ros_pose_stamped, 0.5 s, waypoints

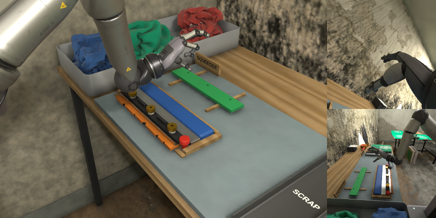R 598 -126 208, 92 -12 -38, 37 -12 92, 81, tips 13 -11 103, 20 89 104, 5 90 105, -8 34 55. Base. Camera 85 -756 582, 44 69 -57, 83 -55 -3
pose: {position: {x: 0.5984, y: -0.1265, z: 0.2081}, orientation: {x: 0.643, y: 0.528, z: 0.381, w: 0.404}}
gripper: {position: 0.0806}
thumb: {thumb_x: 0.0126, thumb_y: -0.0106, thumb_z: 0.1032}
index: {index_x: 0.0197, index_y: 0.0890, index_z: 0.1043}
middle: {middle_x: 0.0053, middle_y: 0.0896, middle_z: 0.1053}
ring: {ring_x: -0.0082, ring_y: 0.0336, ring_z: 0.0553}
base: {forward: 0.0000, left: 0.0000, turn_left: 0.000}

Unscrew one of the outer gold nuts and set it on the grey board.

pose: {position: {x: 0.5641, y: -0.0824, z: 0.1549}, orientation: {x: 0.872, y: 0.345, z: 0.226, w: 0.261}}
thumb: {thumb_x: 0.0125, thumb_y: -0.0103, thumb_z: 0.1033}
index: {index_x: 0.0198, index_y: 0.0890, index_z: 0.1043}
ring: {ring_x: -0.0081, ring_y: 0.0336, ring_z: 0.0552}
base: {forward: 0.0000, left: 0.0001, turn_left: 0.000}
